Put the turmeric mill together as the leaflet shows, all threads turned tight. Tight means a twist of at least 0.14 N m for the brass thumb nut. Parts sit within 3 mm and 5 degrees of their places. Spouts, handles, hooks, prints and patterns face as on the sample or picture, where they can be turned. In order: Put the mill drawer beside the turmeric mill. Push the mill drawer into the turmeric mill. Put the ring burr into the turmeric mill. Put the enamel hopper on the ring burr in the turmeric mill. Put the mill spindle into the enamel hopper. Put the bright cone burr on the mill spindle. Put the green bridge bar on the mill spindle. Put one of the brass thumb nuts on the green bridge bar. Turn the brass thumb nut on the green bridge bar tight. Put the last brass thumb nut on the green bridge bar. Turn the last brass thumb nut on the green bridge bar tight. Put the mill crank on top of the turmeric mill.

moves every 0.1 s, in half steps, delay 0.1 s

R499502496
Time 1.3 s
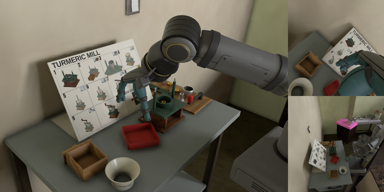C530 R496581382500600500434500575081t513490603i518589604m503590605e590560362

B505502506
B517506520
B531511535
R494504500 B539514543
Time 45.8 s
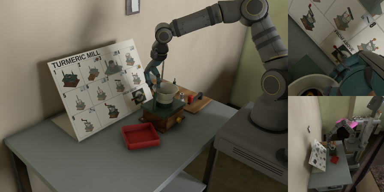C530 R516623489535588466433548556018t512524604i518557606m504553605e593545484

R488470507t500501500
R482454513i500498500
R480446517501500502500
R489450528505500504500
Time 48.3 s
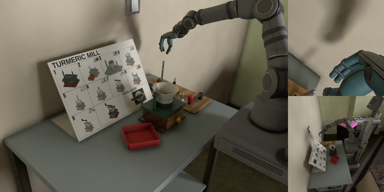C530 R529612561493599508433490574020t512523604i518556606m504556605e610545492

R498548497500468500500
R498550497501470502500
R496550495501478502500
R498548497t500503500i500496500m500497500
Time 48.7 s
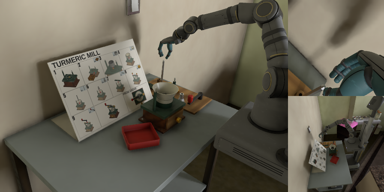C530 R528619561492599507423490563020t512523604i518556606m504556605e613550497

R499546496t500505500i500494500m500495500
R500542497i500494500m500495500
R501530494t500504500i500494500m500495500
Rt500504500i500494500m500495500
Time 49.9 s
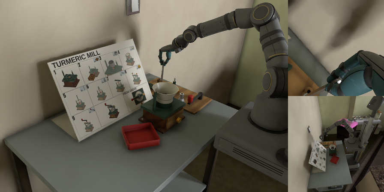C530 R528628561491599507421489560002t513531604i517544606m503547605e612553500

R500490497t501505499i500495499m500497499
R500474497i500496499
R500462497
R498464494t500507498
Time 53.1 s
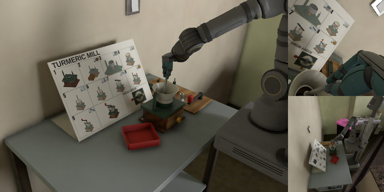C530 R524607481497599510465489593001t512530605i517542605m503546606e608529452

R498508501494502495500
R497516502490504490500
R497522502490504490500
R497524500
R500526497
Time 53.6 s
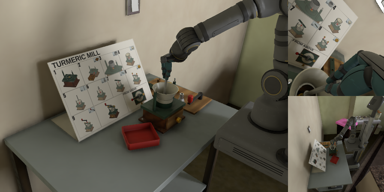C530 R524609482501600506466495594001t512530605i517542605m503546606e606530455

R500528497
R500522497
R500512497
hold
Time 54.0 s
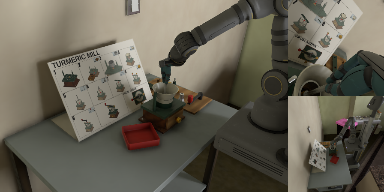C530 R524613482502600505466496594001t512530605i517542605m503546605e604531459

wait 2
R500500497t501506498
Rt500502500i500499500m500499500
Rt500499500i500501500m500501500
Rt500499500i500502501m500502500
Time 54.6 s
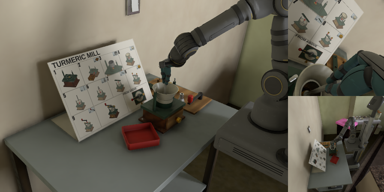C530 R524613482502600505466496594001t512530605i517542605m503546606e604531459

Rt500498500i500503501m500503500
Rt501498500i500504501m500503500
Rt501495500i500509501m500505500
Rt501492500i500516501m500508500
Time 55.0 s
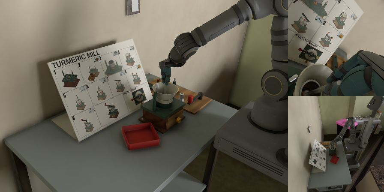C530 R524613482502600505466496594006t512527605i517544606m503549606e604531459

R500498497t500495500
Rt500498500
Ri500502498
hold
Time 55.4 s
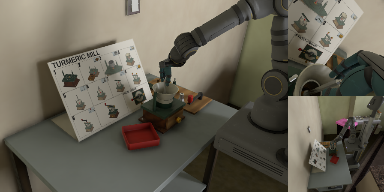C530 R524613482502600505466496594023t512521605i517559607m503556606e604530458

Ri500498499
hold
Rm501500500
hold
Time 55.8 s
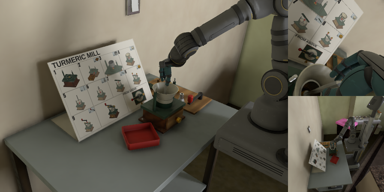C530 R524613482502600505466496594022t512522605i517557606m503557606e604530458

R500490497
R500470497500498500500
R500456497
R500452497
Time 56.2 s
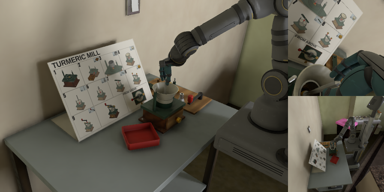C530 R524612482502600505466496594022t512522605i517557606m504557606e604530457

R504460502500494500500
R510472507500488500500
R520486517500478500500
R532496526498468501500
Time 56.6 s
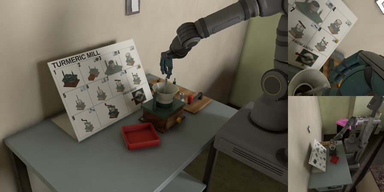C530 R525605483502600505462496592022t512522605i517556606m504557606e610529450

R538502534498458501500e540502426
R540506540498454501500
R539510543498452501500
R538516544498452501500
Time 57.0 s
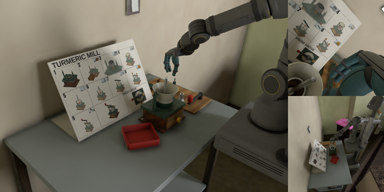C530 R531605488501600504442498581022t512522605i517556606m504557606e616529440

R535520541498450501500t500496500i500505500m500504500
R532526541501450502500t500494500i500507500m500506500
R530532540500450500500
R528536541500452500500
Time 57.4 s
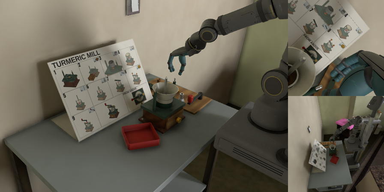C530 R536609496499600502422498562031t512518605i517562606m504561606e619529443

R527540540500452500500
R526542538500452500500
R523544538502452499500
R523544538502452499500
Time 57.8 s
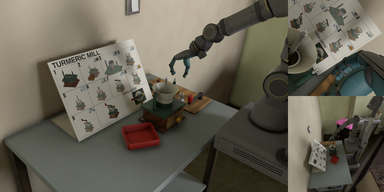C530 R540615501499600501409499542034t512516605i517563606m504563606e618528450

R522542536500450500500
R520542535500450500500
R520542535501450502500
R521544532501452502500
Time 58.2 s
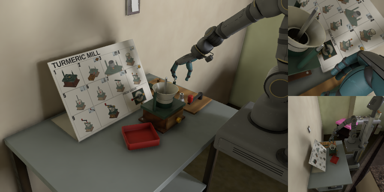C530 R544623508500600500401500513035t512516605i517563606m504563606e608530459

R520546527500454500500
R517548520500456500500
R514540512500464500500
hold
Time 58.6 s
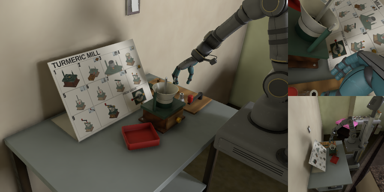C530 R547630513500600500401500490035t512516605i517563606m504563606e602532465

hold
R500502497
hold
hold
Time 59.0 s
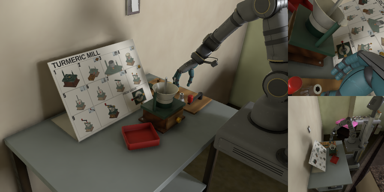C530 R548633514500600500402500480035t512516605i517563606m504563606e599534468

R500518497
R502536496
R502550496
R501552494502500499500t500506500i500496500m500496500
R499548496t500508500i500494500m500494500
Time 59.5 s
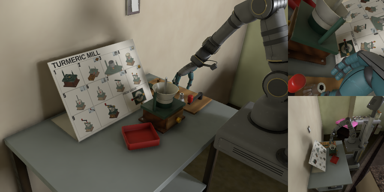C530 R548638513500600500402500480034t512516605i517563606m504563606e596536472

R500542497t500508500i500494500m500494500
R500528497t500506500i500494500m500494500
Rt500506500i500494500m500494500
Rt500506500i500494500m500494500
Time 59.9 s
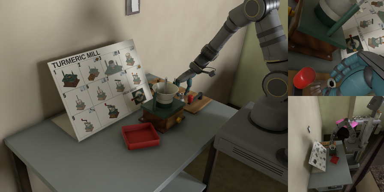C530 R548645513500600500402500480018t513525605i517556606m504555606e594538474

Rt500501499i500493499m500494499
Rt501505499i500496499m500498499
Rt501513496i500493498m500497498
Rt502521492i500490496m500495497
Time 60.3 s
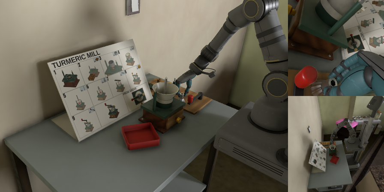C530 R548645513500600500402500480013t512526605i518552606m504551606e594538474

Rt503523491i499487495m500494497
Ri499486495
Rt503520492i499485494m500494498
R500488497
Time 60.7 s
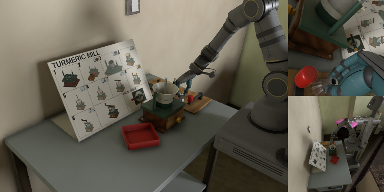C530 R548645513500600500402500480010t512529604i518552606m503550605e594538474

R499470496500502500500
R490444490500506500500
R480420483500514500500
R467400475500520500500
